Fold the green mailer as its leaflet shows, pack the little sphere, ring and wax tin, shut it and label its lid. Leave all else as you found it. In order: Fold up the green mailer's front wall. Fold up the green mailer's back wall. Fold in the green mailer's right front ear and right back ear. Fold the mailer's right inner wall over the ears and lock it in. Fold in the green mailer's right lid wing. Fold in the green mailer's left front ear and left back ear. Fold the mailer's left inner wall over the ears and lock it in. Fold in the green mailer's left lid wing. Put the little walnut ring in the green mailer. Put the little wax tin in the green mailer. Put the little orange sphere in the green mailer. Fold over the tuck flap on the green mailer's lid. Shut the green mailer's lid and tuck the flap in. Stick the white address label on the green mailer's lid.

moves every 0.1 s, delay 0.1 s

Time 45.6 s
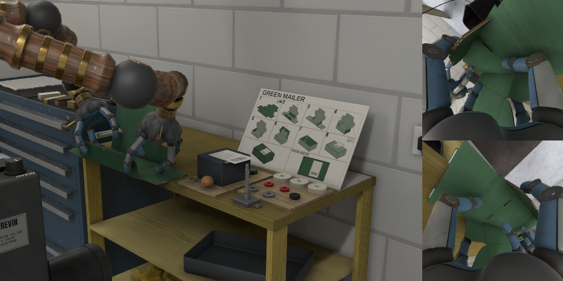C516 R452639669471591530436458565072t500455678i589500679m500547679r411500679e455557547 L412637714552567447454574548073t500542676i596505678m500450679r431500678e375529666

Lt500513506i488499503r512497499
hold
hold
hold
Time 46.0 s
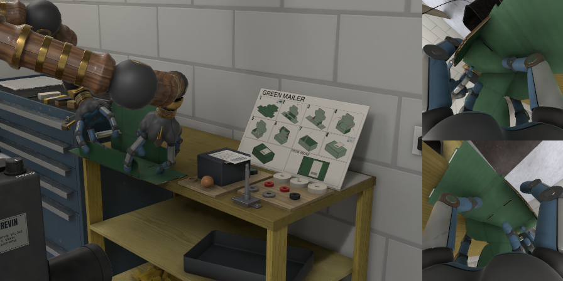C516 R452639669471591530436458565072t500455678i589500679m500547679r411500679e455558547 L412636714551567447453574549073t500542678i590505680m500450679r436499678e375529666

hold
Ri481500501r519500501
hold
Ri481500500r519500500
Ri482501499r517500499
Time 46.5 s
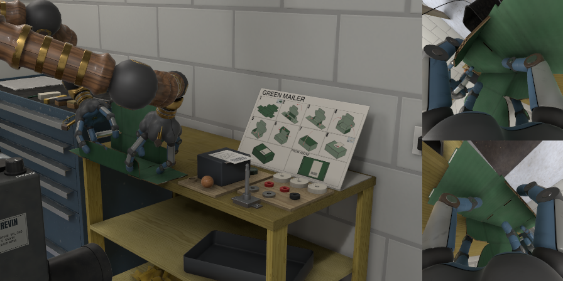C516 R452639669471591530436458565072t500455678i577500680m500547679r424500680e455558547 L412636714551568447453574549073t500542679i590505680m500450679r436499678e375529666

Ri482501498r518500498
Ri482500498r518501498
Ri482499497r518500497
Ri482499496r517500496
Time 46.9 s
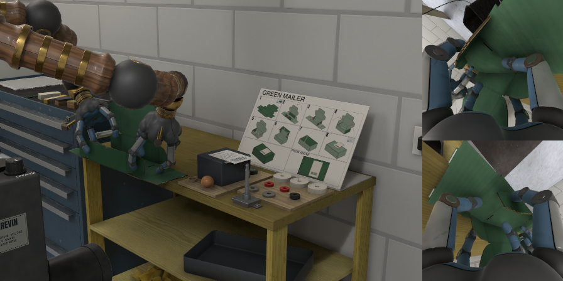C516 R452639669471591530436459565072t500455678i562501679m500547679r439500679e455557547 L412636714551568447453574549073t500542679i588505680m500450679r438499678e375529666

Ri485499497r513499497
hold
hold
hold
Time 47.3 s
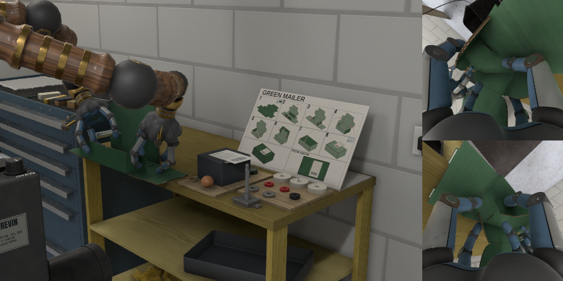C516 R452639669471591530436458565072t500455678i548499677m500547679r451500677e455557547 L412636714551568447453574549073t500542679i588505680m500450679r438499678e375529666

hold
R498502500t500499500i505501502m500497500r496501502
Rm500492500
R499501499m500488500
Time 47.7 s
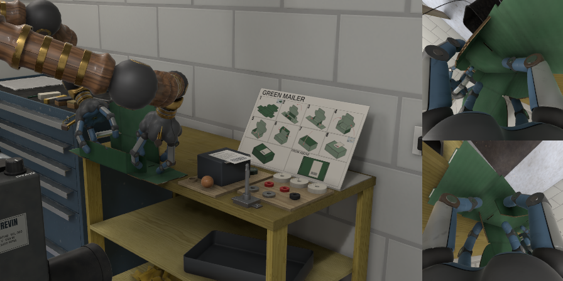C516 R452639669471591530436458565072t500455678i547499677m500547679r451499677e455558547 L412636714551568447453574549073t500542679i588505680m500450679r438499678e375529666

R499500499t500498501i502501501m500488500
R499500499i501501501m500488500
R499499498501500500500m500491500
R500499498502500501500t500510497i483501495m500486493r518501495
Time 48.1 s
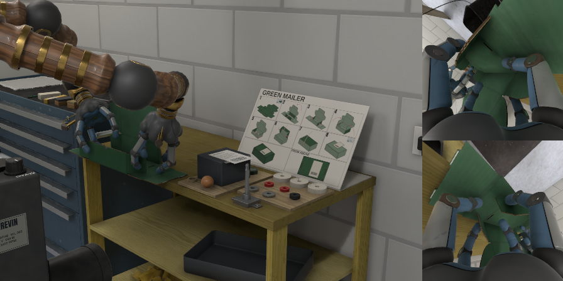C516 R453638669470591530436458564058t500456678i552499679m500533679r447499679e455558546 L412636714551568447453574549073t500542679i588505680m500450679r438499678e375529666

R500498498502500501500t500522491i465501487m500473483r535500487
R500498497503500501500t500530485i455501478m500465474r546500478
R499497497504500501500t500520489i468501483m500476482r533500483
R499497497504500502500t500507497i488501494m500492495r513501494
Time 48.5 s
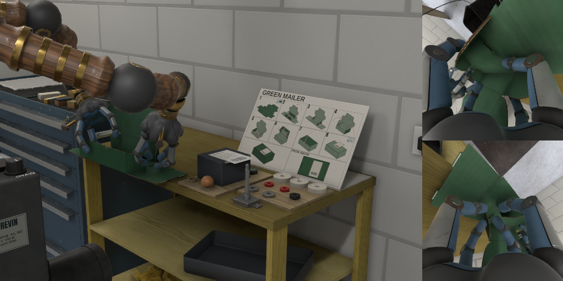C516 R453638668469589533437455563011t500476670i524499669m500507664r476499669e455559543 L412636714551568447453574549073t500542679i588505680m500450679r438499678e375529666

R500498497504500502500t500506500i492501499m500495502r508501499
Rt500507499i490501498m500494501r510501498
Rt500483512i519501514m500526519r481501514
R498500501t500488510i514501512r486501512
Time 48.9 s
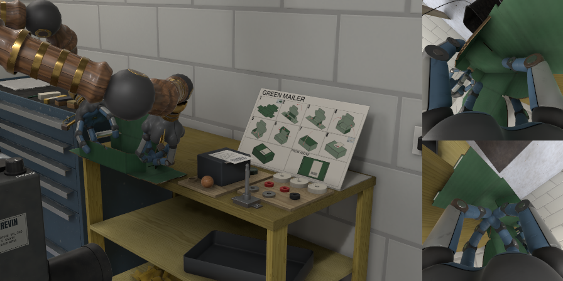C516 R454636666467587538438450560000t500484668i515499666m500498661r485499667e454562539 L412636714551568447453574549073t500542679i589505680m500450679r438499678e375529666

Ri513501510
Rt500500502i504501505r493501503
Rt500504501i500501503
R498501500t500506500i492502500m500499501r508501500
